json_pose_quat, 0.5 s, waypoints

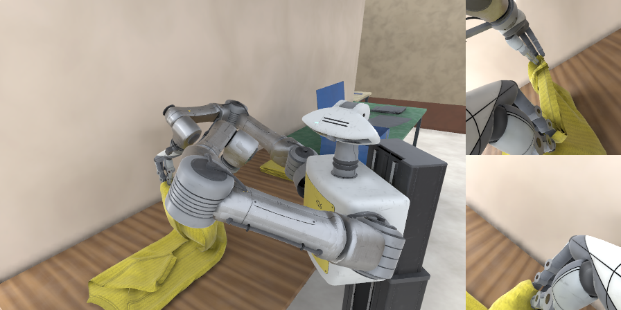R 579 -315 248, 0 0 -100, 77 -64 0, 2, tips 17 39 135, 26 56 136, 7 57 137, -11 53 132. L 408 -147 247, 0 1 -100, -84 54 0, 0, tips 17 -41 135, 26 -54 136, 7 -54 136, -11 -51 131. Base. Camera 426 717 741, -9 -93 -36, -99 10 -2
{"right": {"position": [0.579, -0.315, 0.248], "rotation": [0.000, 0.906, 0.423, 0.001], "gripper": 0.002, "thumb": [0.017, 0.039, 0.135], "index": [0.026, 0.056, 0.136], "middle": [0.007, 0.057, 0.137], "ring": [-0.011, 0.053, 0.132]}, "left": {"position": [0.408, -0.147, 0.247], "rotation": [0.002, -0.479, 0.878, 0.002], "gripper": 0.000, "thumb": [0.017, -0.041, 0.135], "index": [0.026, -0.054, 0.136], "middle": [0.007, -0.054, 0.136], "ring": [-0.011, -0.051, 0.131]}, "base": [0.000, 0.000, 0.000]}

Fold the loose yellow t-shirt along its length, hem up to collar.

{"right": {"position": [0.585, -0.310, 0.245], "rotation": [0.000, 0.905, 0.425, 0.001], "gripper": 0.000, "thumb": [0.021, 0.079, 0.116], "index": [0.020, 0.035, 0.126], "middle": [0.006, 0.043, 0.130], "ring": [-0.011, 0.051, 0.132]}, "left": {"position": [0.414, -0.141, 0.244], "rotation": [0.002, -0.481, 0.877, 0.003], "thumb": [0.022, -0.079, 0.116], "index": [0.019, -0.033, 0.125], "middle": [0.006, -0.041, 0.129]}}
